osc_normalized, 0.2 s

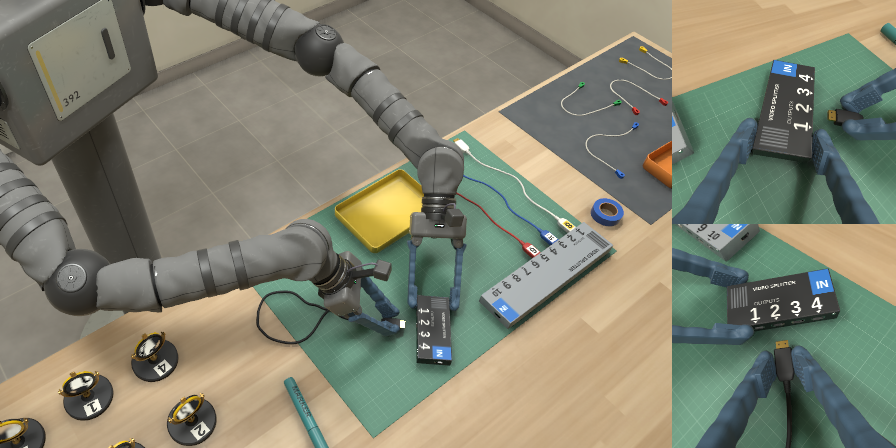R 746 8 23, 54 30 -79, 48 -88 0, 18. L 794 91 22, 38 -67 -64, -87 -50 0, 59. Camera 958 -537 1013, -32 54 -78, 84 54 2

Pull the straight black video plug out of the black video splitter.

[0.005, -0.025, 0.003, 0.000, 0.000, 0.014, 1.00, -0.012, 0.003, 0.003, -0.001, 0.001, 0.016, 0.21]
